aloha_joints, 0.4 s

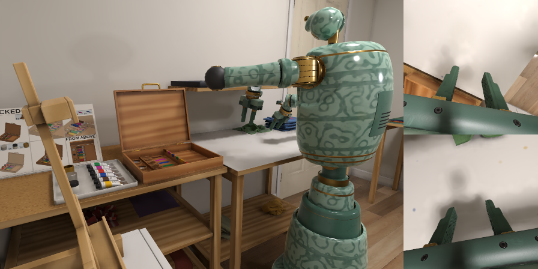R joints 66 50 -87 127 59 -101 -59, 455 -208 85, 54 -9 -84, -16 -99 0, 50. L joints 92 48 -91 137 107 -109 34, 369 169 180, 20 1 -98, -98 -1 -20, 40. Torso joints 332. Base. Camera -412 1126 397, 74 -63 -23, -65 -76 0
[1.603, 0.844, -1.586, 2.395, 1.874, -1.897, 0.600, 0.36, 1.155, 0.875, -1.526, 2.213, 1.038, -1.770, -1.026, 0.45, 0.332, 0.000, 0.000, 0.000]

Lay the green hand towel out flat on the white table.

[1.602, 0.844, -1.586, 2.394, 1.873, -1.897, 0.599, 0.36, 1.105, 0.916, -1.545, 2.094, 0.805, -1.551, -1.141, 0.45, 0.332, 0.000, 0.000, 0.000]
